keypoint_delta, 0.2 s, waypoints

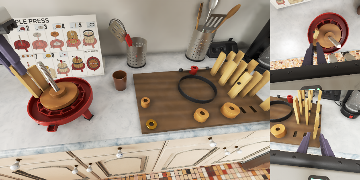R 550 368 270, -9 62 78, 99 1 11, 34. L -365 241 314, 0 100 0, 99 0 10, 11. Base. Head 1 46. Camera 456, 0 72 69, 100 0 0

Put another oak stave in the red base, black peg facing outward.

R496524537534501505466500497 L500533502489499499510499501 E496495
